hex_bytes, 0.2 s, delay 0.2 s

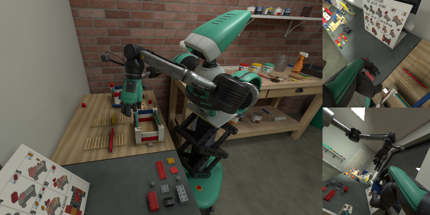R -138 404 666, 17 58 -80, 12 -82 -57, 15, tips 16 25 108, 17 65 109, 6 45 63, -10 43 56, -22 42 51. L -122 326 526, -8 90 42, 6 -42 91, 26, tips 15 -27 124, 23 -67 125, 6 -67 125, -10 -40 66, -22 -39 60. Base. Camera 1385, 2 52 86, 100 -3 0

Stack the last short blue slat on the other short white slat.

800800800800800800FF58008008008008008008008008008008008008008008008E795D9057A5847723BBE800800800800800800800800800800800800800800800800800800
